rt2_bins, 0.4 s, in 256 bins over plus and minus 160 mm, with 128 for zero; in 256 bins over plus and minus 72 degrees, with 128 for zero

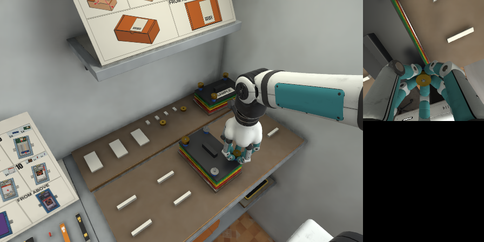R 407 -66 107, 0 -1 -100, -98 -17 0, 21, tips 0 -19 146, 17 -7 147, 11 15 147, -9 16 147, -18 -4 147. Base. Camera 186 309 648, 57 -42 -70, -60 -80 -1

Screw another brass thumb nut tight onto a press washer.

0 128 128 128 128 128 124 211 128 124 127 131 127 128 129 132 128 126 131 128 125 127 127 128 128 128
